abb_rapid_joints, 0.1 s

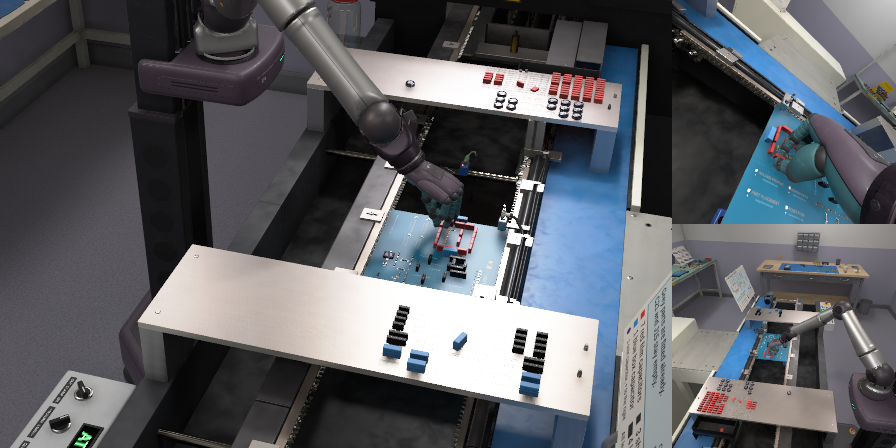R joints 55 58 27 79 18 16 -59, 615 -321 162, 7 1 -100, 100 -4 7, 0, tips 16 38 124, 16 54 126, 6 44 66, -10 42 59, -22 41 53. Torso joints 744. Base. Camera 823 -1840 1196, -22 79 -57, 96 27 1
MoveAbsJ [54.6,58.4,26.7,78.5,17.9,15.6,-59.5], vmax, fine, tool0;
g_MoveTo 0.0;
Set_thumb [15.7,38.1,124.3];
Set_index [16.3,54.4,126.1];
Set_middle [6.4,43.6,66.1];
Set_ring [-9.8,41.8,59.2];
Set_little [-21.6,40.5,53.4];
Set_torso [744.4];
Set_base [0.0,0.0,0.0];

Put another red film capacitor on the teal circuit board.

MoveAbsJ [54.8,58.4,26.9,78.8,17.9,15.5,-59.7], vmax, fine, tool0;
Set_thumb [16.7,44.4,122.5];
Set_index [17.0,48.2,123.3];
Set_middle [6.4,43.6,66.0];
Set_ring [-9.9,41.1,59.1];
Set_little [-21.2,40.3,54.0];
